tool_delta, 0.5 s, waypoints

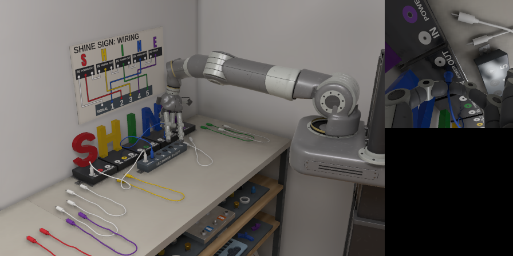R -122 744 1703, -19 98 -8, 39 0 -92, 2, tips 0 -14 156, 30 115 165, 0 10 159, -30 115 165. Base. Camera 804, 0 40 92, 100 1 0

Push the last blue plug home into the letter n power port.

R500500502499500500521t500490502i500510491m500512502r500509492 B500500500
